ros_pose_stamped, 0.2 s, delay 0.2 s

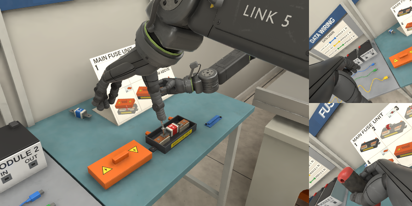R 584 -33 214, 47 87 -15, 85 -49 -18, 21, tips 13 20 104, 17 54 105, 3 53 105, -11 52 102, -23 51 92. L 399 377 425, 0 0 -100, -100 0 0, 81, tips 13 10 103, 18 -89 104, 3 -90 105, -11 -90 102, -24 -88 86. Base. Camera 201 678 648, 40 -76 -51, -89 -46 -1
right_pose: {position: {x: 0.5837, y: -0.0326, z: 0.2140}, orientation: {x: -0.683, y: -0.328, z: -0.529, w: 0.382}}
right_gripper: {position: 0.0208}
right_thumb: {thumb_x: 0.0131, thumb_y: 0.0204, thumb_z: 0.1044}
right_index: {index_x: 0.0172, index_y: 0.0540, index_z: 0.1050}
right_middle: {middle_x: 0.0034, middle_y: 0.0535, middle_z: 0.1054}
right_ring: {ring_x: -0.0106, ring_y: 0.0520, ring_z: 0.1025}
right_little: {little_x: -0.0231, little_y: 0.0509, little_z: 0.0917}
left_pose: {position: {x: 0.3987, y: 0.3767, z: 0.4248}, orientation: {x: 0.707, y: -0.707, z: 0.000, w: 0.002}}
left_gripper: {position: 0.0806}
left_thumb: {thumb_x: 0.0126, thumb_y: 0.0104, thumb_z: 0.1033}
left_index: {index_x: 0.0177, index_y: -0.0890, index_z: 0.1043}
left_middle: {middle_x: 0.0034, middle_y: -0.0895, middle_z: 0.1052}
left_ring: {ring_x: -0.0106, ring_y: -0.0901, ring_z: 0.1021}
left_little: {little_x: -0.0237, little_y: -0.0879, little_z: 0.0857}
base: {forward: 0.0000, left: 0.0000, turn_left: 0.000}

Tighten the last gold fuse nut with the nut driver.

right_pose: {position: {x: 0.5664, y: -0.0326, z: 0.2158}, orientation: {x: -0.676, y: -0.320, z: -0.572, w: 0.336}}
right_gripper: {position: 0.0059}
right_thumb: {thumb_x: 0.0123, thumb_y: 0.0525, thumb_z: 0.0914}
right_index: {index_x: 0.0171, index_y: 0.0379, index_z: 0.0992}
right_middle: {middle_x: 0.0038, middle_y: 0.0449, middle_z: 0.1017}
right_ring: {ring_x: -0.0100, ring_y: 0.0466, ring_z: 0.1006}
right_little: {little_x: -0.0222, little_y: 0.0493, little_z: 0.0913}
left_pose: {position: {x: 0.3988, y: 0.3768, z: 0.4249}, orientation: {x: 0.707, y: -0.707, z: 0.000, w: 0.001}}
